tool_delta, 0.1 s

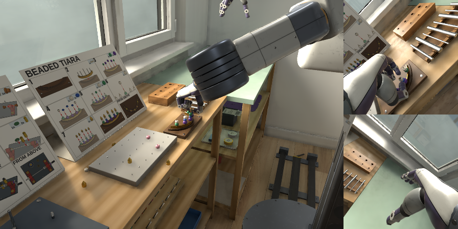R 280 119 1259, 0 100 0, -89 0 45, 96, tips 15 -12 123, 21 106 124, 4 106 125, -13 107 122, -28 104 102. L 69 425 889, 5 100 5, 75 0 -67, 9, tips 18 -30 106, 18 -65 108, 6 -44 74, -10 -41 64, -22 -40 58. Base. Camera 475, 0 44 90, 100 1 0

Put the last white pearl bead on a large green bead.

L500500494500500500501t500500499i500499500m500500500r500500501l501500502 B500500500
